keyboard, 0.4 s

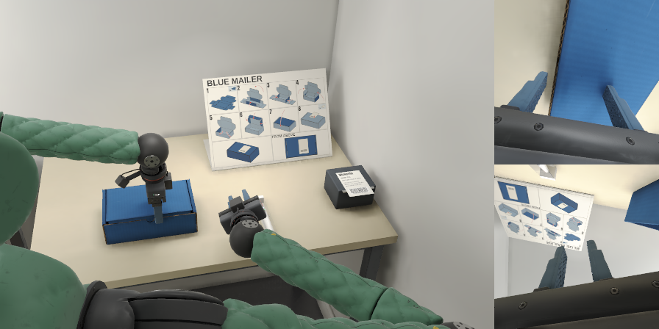R -8 897 1070, -12 21 97, -90 40 -20, 30. L -231 941 1077, -3 99 11, -22 -12 97, 80. Base. Camera 1880, 1 59 81, 100 -2 0

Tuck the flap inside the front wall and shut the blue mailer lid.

R> d107 r17 w13 e1 l22 L> r12 k2 x1
